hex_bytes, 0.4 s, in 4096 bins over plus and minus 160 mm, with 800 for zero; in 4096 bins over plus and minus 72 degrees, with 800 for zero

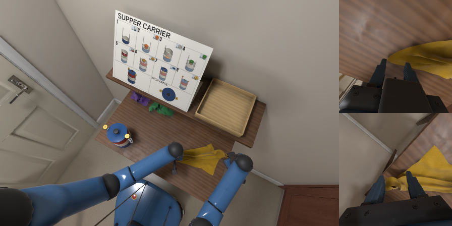R 353 951 125, 10 98 19, -92 16 -36, 50. L 38 997 147, -1 100 0, 98 1 -18, 44. Base. Camera 1037, 2 92 40, 100 -2 0

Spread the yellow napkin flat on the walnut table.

80080080080080080077980F85281B80180397D904800800800
